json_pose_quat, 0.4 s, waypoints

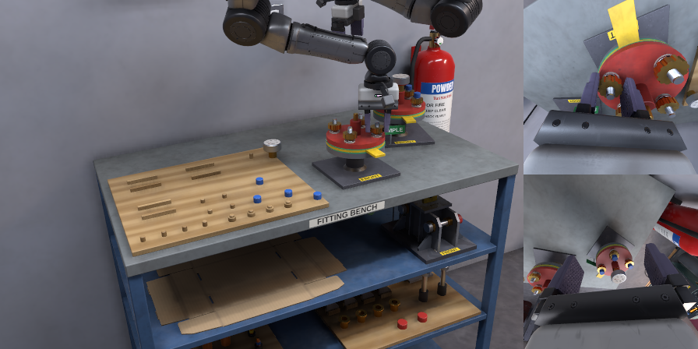R 417 -243 292, 10 -13 -99, 43 -89 16, 94. L 98 -113 134, 0 0 -100, 57 82 0, 34. Base. Camera -942 685 609, 83 -37 -42, -44 -90 -6
{"right": {"position": [0.417, -0.243, 0.292], "rotation": [0.075, 0.971, 0.225, 0.033], "gripper": 0.094}, "left": {"position": [0.098, -0.113, 0.134], "rotation": [0.000, -0.300, -0.954, 0.000], "gripper": 0.034}, "base": [0.000, 0.000, 0.000]}

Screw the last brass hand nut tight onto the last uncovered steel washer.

{"left": {"position": [0.099, -0.114, 0.133], "rotation": [0.000, -0.247, -0.969, -0.001], "gripper": 0.047}}
